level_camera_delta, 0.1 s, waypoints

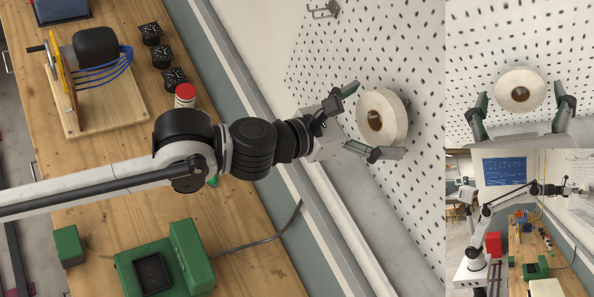R 345 655 529, 92 9 38, 39 0 -92, 126. Camera 1484, 9 82 56, 99 -11 0

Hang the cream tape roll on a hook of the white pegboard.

R468500487500500501500
